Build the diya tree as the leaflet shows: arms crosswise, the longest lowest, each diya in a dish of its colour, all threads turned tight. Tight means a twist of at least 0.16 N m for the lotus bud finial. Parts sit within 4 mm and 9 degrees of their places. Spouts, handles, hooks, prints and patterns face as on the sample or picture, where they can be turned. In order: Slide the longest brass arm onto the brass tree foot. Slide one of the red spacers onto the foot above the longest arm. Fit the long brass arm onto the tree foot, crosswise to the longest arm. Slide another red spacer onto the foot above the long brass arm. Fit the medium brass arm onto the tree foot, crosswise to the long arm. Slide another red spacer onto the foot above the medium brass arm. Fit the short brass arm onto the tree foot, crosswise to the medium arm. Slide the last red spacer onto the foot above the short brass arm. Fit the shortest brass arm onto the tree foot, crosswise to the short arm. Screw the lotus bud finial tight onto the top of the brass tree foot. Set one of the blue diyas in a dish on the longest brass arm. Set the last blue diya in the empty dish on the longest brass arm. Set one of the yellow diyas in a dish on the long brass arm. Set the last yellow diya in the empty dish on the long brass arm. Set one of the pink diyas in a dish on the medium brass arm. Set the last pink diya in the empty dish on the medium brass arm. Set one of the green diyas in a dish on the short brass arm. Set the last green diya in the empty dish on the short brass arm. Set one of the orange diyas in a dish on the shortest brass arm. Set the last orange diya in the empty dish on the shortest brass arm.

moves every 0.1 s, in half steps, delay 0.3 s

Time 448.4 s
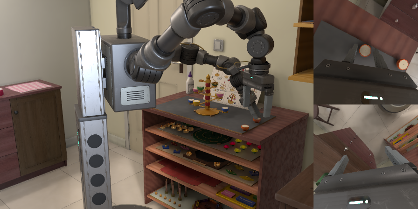C516 R583589523500600500470500595110e533501491 L630646667544586475450500414047e543567703

L499500502500500500500
L499500502499500502486
hold
L500498500500500500500
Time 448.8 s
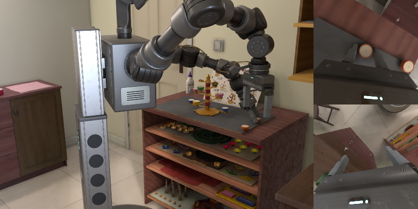C516 R583589523500600500470500595110e533501491 L630649667544586475450500414047e543569703

hold
L500494500
L495472505
L485446510500500500496
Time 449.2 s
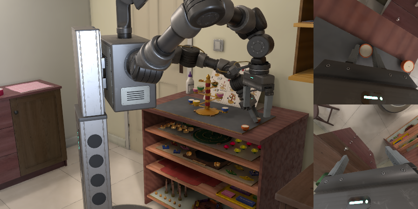C516 R584589523500600500470500595110e533501491 L630649667543587475450500414037e543569702

L465422528
L444418542
L430416555
L423422557e448436602
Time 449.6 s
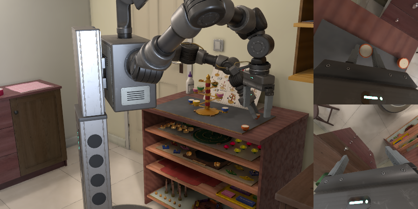C516 R584589523500600500470500595110e533501491 L627641669543587475450500414036e542563710

L422426557e445442592
L422426557
L422426557
L420428561
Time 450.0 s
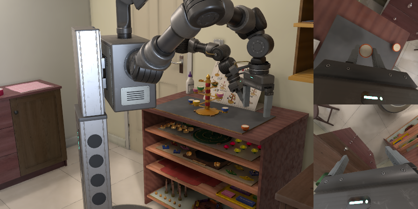C516 R583589523500600500470500595110e533502491 L613625680544586475450500413036e532551730

L420430561
L420430561
L422438557
L424450555
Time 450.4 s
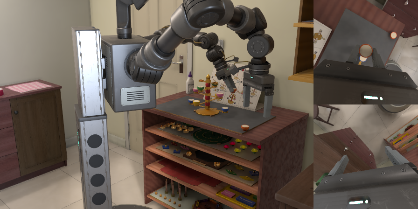C516 R584589523500600500470500595110e533502491 L598611691544586475450500414036e519543745

L437470547
L455486535
L476498518
hold
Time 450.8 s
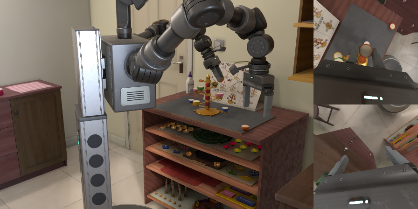C516 R583589523500600500470500595110e533502491 L584601701544586475450500414036e505538756

hold
hold
hold
L498510501
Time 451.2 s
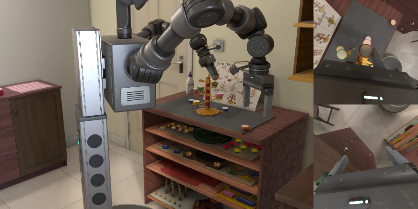C516 R584589523500600500470500595110e533502491 L581600704543587475450500414036e502538758

L498518501
L498524499
L500522500
L500516500
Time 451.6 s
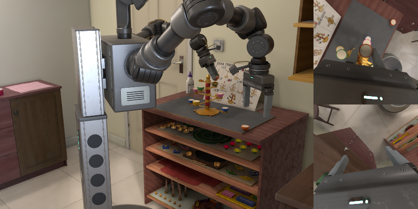C516 R583589523500600500470500595110e533502491 L581602704543587475450500414036e502539758

hold
hold
L500500500500500500511
hold
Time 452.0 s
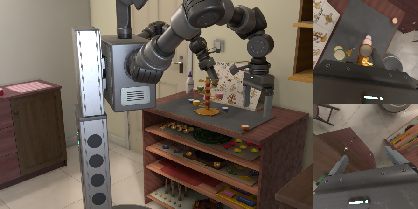C516 R583589523500600500470500595110e533502491 L581605704543587475450500414036e502541758

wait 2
L500496500
L510476494e507478491
L520456487
L530454469
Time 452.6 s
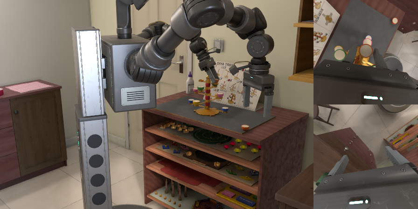C516 R583589523500600500470500595110e533502491 L581605704543587475450500414048e502541758

L533476451
L537510427
L540542411
L540562403
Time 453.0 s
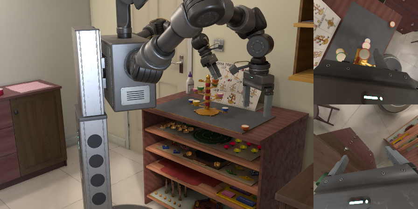C516 R583589523500600500470500595110e533501491 L585598700543587474450500414048e507535754

L537568405
L536568404
L534570404e564536429
L534570404
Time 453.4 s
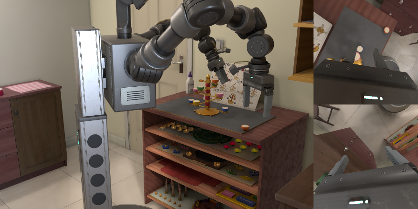C516 R584589523500600500470500595110e533501491 L592606683543587475450500414048e521540742

L535570406
L535570406
L534572408
L531572413
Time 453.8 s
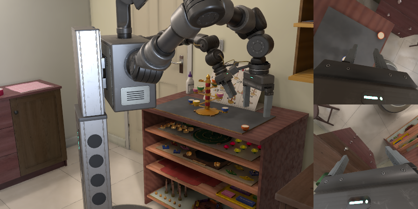C516 R583589523500600500470500595110e533501491 L599620664543587475450500414048e534548727

L528570423
L521558441
L513544462
L507522483
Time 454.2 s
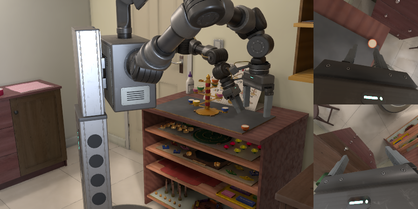C516 R584589523500600500470500595110e533501491 L605634647543587475450500414048e542559711

hold
hold
hold
hold
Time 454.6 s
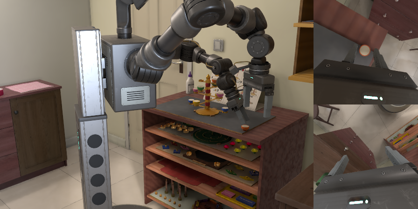C516 R584589523500600500470500595110e533501491 L608642640543587475450500414048e543563705

L499516502
L499530502
L499540502
L502534501
L500522500
